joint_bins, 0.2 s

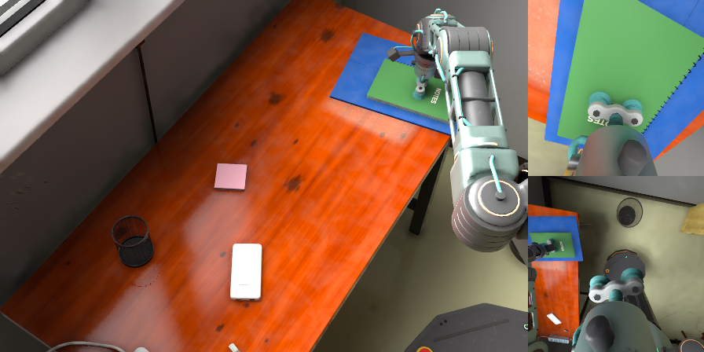R joints 158 27 40 110 62 -51 4, 459 -239 414, 0 1 -100, -42 -91 -1, 40. L joints 96 -17 3 48 1 -47 75, 667 54 23, 0 -1 -100, 85 -53 1, 40. Torso joints 670. Camera -454 756 1414, 56 -14 -81, -26 -96 -1

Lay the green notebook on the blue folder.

128 128 128 128 128 128 128 255 144 133 132 150 128 134 130 255 128
